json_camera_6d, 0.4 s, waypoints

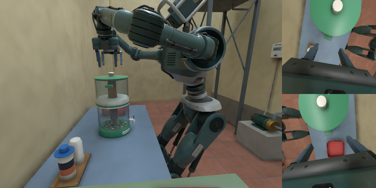R -199 -214 945, 6 100 -3, -99 5 -13, 110. L -162 -145 663, -2 88 47, 99 -5 12, 66. Base. Camera 441, -2 -97 -23
{"right": {"position": [-0.199, -0.214, 0.945], "rotation": [0.124, -0.032, -0.992, -0.991, 0.053, -0.125], "gripper": 0.110}, "left": {"position": [-0.162, -0.145, 0.663], "rotation": [-0.132, -0.468, 0.874, 0.991, -0.047, 0.125], "gripper": 0.066}, "base": [0.000, 0.000, 0.000]}

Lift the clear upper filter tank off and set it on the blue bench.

{"right": {"position": [-0.190, -0.097, 0.947], "rotation": [0.087, -0.029, -0.996, -0.995, 0.042, -0.088], "gripper": 0.066}, "left": {"position": [-0.168, -0.041, 0.720], "rotation": [-0.094, -0.469, 0.878, 0.996, -0.039, 0.086], "gripper": 0.066}, "base": [0.000, 0.000, 0.000]}
